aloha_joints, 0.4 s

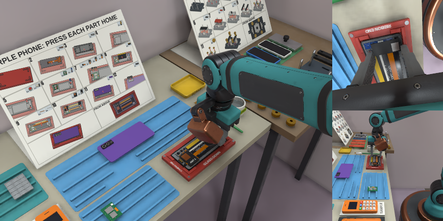R joints 39 -11 124 0 67 -108, 419 -289 26, 0 0 -100, -94 35 0, 46. Camera 264 336 702, 32 -66 -68, -90 -44 0
[0.679, -0.184, 2.157, 0.000, 1.162, -1.889, 0.42]

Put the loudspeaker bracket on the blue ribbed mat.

[0.678, -0.185, 2.152, -0.001, 1.171, -1.883, 0.33]
